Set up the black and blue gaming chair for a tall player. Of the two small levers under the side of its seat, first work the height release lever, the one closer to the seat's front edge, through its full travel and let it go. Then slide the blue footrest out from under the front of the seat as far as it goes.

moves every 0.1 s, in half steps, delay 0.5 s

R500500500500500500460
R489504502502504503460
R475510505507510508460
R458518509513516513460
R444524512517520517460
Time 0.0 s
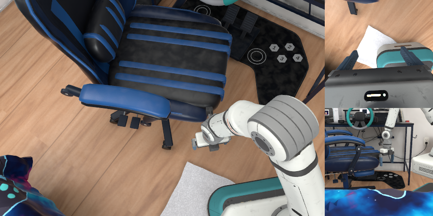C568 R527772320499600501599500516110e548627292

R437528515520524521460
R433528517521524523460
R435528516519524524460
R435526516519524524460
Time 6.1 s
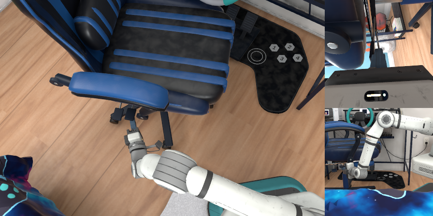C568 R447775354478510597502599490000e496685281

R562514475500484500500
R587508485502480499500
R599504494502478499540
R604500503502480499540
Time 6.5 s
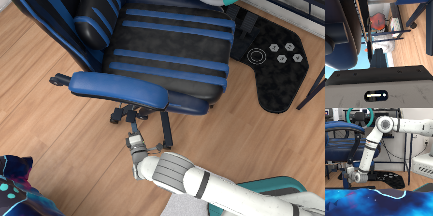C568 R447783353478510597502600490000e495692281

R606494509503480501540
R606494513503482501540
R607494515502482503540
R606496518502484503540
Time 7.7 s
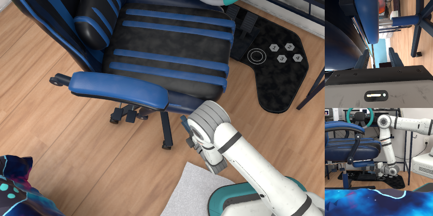C568 R504785352444507583504600494054e524690319

R559500583503480501500
R547494593503478501500
R534488599504478500500
R517482602503478498500
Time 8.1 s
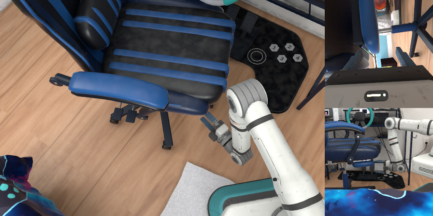C568 R524786359436504577500600495088e553694337

R506476599503478498500
R497476584502482499500
R493482562501486497500
R493488532
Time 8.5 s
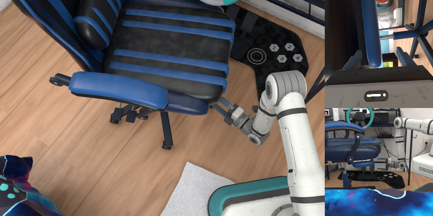C568 R537786376426501568498600497088e580693342

R497496511
hold
hold
R485492509
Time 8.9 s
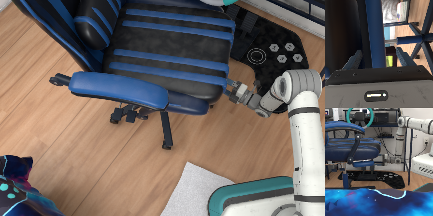C568 R539782396417499555499600500088e588692342

R468486521
R460488526
R460494526
R464498522
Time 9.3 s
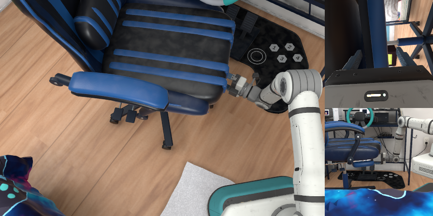C568 R538781401415500553500600500088e588692342

R472500515
R486500508
hold
hold
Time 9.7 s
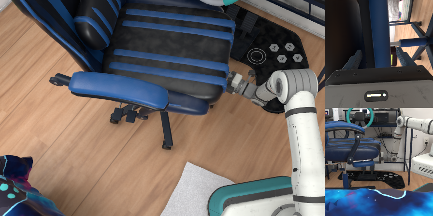C568 R533779404415500553500600500088e584691342

R500498500500500500460
R500498500500500500460
R500500500500500500460
R500500500500500500460
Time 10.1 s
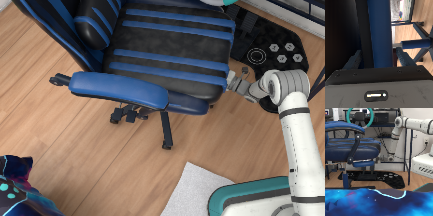C568 R527779408415500553500600500088e580692342

R500502500500500500490
R500502500500500500490
R502502499500500500490
R512500497
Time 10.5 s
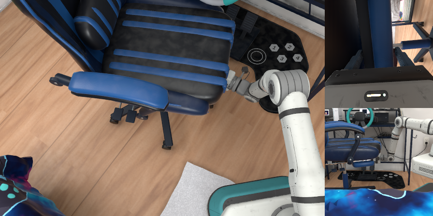C568 R527778408415500553500600500078e580692342

R526498493
R548498490
R563498485
R585498482
R602498479
R614498476
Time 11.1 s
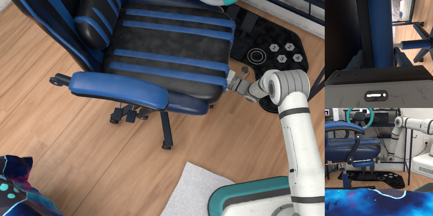C568 R528778408415500553500600500077e580692342

R618498476
R619498477
R619498477
R618498478
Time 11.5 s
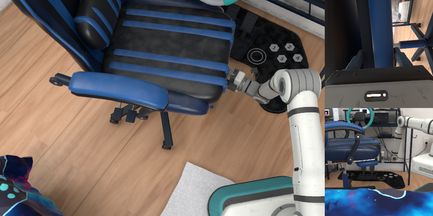C568 R539778405415501553501600500077e589691342

R611498480
R599498483
R584498485
R567498488
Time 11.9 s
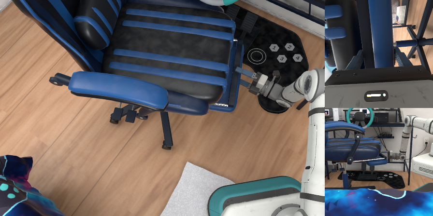C568 R563778400415501552501600500077e607690340

R553498491
R540498492
R529498494
R517498497
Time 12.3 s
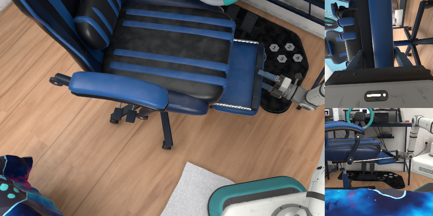C568 R585778396414501552501600500077e623690335

hold
hold
hold
R500500500500500500500
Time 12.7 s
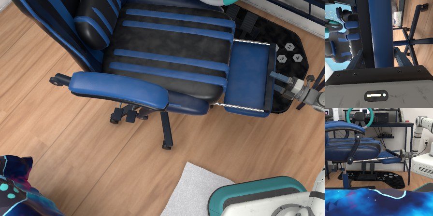C568 R595778394415501552502600500076e630691332

hold
hold
hold
R500500500500500500517
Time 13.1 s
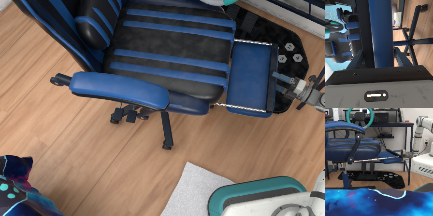C568 R597778393415501552502600500076e631691332

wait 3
R502498499500500500516
R512498493499500503500
R527498484500502504500
R546500472
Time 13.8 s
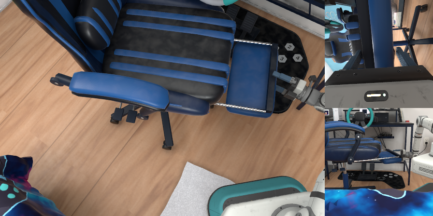C568 R597778393415501552502600500092e631691332

R562498463500500500500
R562498463
R551498469
R529500483
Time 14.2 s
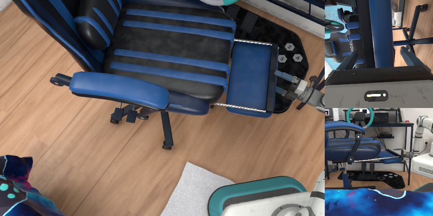C568 R598778392415500552500600500109e632691332

R512500493
hold
hold
hold
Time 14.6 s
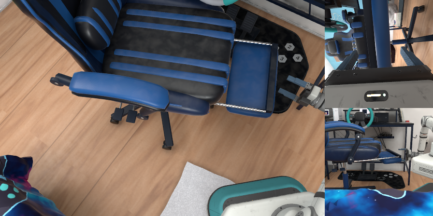C568 R610778385415500553500600500109e641691327

hold
hold
hold
hold
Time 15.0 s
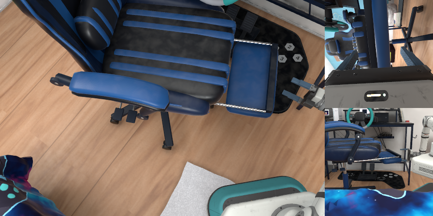C568 R613778383415500553500600500109e643692325

hold
hold
hold
hold
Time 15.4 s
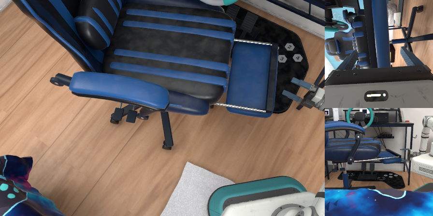C568 R613778383415500553500600500109e643692325

hold
hold
hold
hold
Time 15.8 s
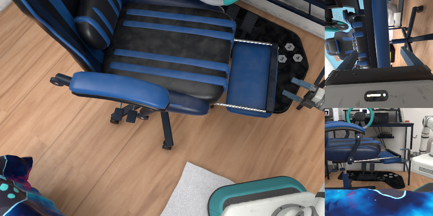C568 R613778383415500553500600500109e643692325

done
